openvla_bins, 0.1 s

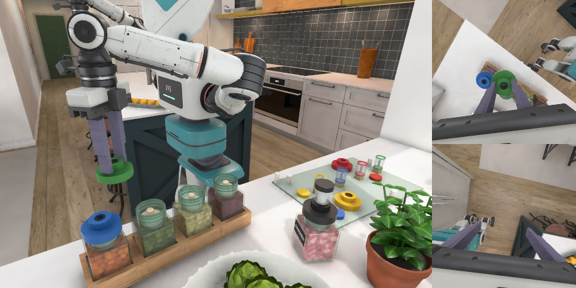R -556 -377 1130, 0 92 39, -57 -32 76, 128. L -221 39 559, 0 92 39, 25 -38 89, 40. Base. Camera 500, 0 -92 -39

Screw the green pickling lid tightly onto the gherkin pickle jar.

128 128 128 128 128 128 255 137 133 128 127 128 128 69 128 128 128
